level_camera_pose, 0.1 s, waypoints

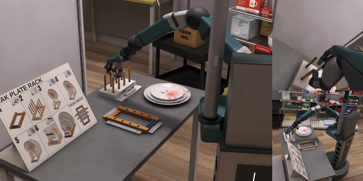R -115 823 1783, -10 99 -3, -73 -5 68, 11, tips 17 28 107, 18 66 108, 6 43 74. Base. Camera 939, 0 45 89, 100 0 0
R471706696490599497427495568011t500500500i500500500m500500500 B500500500

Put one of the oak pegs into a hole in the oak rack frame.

R472706695490599497427495568011i499500499
